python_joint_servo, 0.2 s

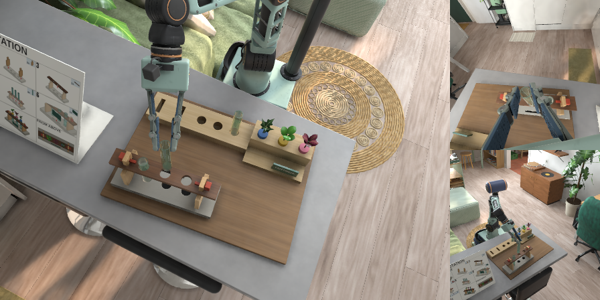R joints -18 7 -48 76 37 71 -52, 577 -104 276, 63 22 -74, 34 -94 0, 26. Torso joints 177. Base. Camera 893 77 974, -45 -6 -89, -34 94 10
arm.servo_j([-0.317, 0.122, -0.845, 1.330, 0.650, 1.247, -0.904])
arm.gripper.move(0.026)
torso.move(0.177)
base.move(0.000, 0.000, 0.000)

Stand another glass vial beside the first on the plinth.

arm.servo_j([-0.294, 0.155, -0.843, 1.324, 0.688, 1.233, -0.928])
arm.gripper.move(0.022)
